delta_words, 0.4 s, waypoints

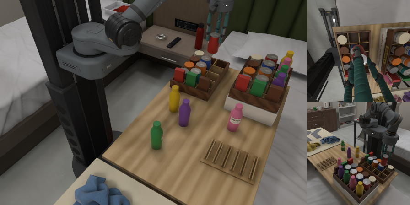R 289 558 1041, -1 100 0, 99 1 13, 51. Base. Camera 1562, 0 69 73, 100 0 0

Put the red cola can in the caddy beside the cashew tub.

R right 6 down 35 away 40 ccw 11 tipright 1 close 9 B500500500
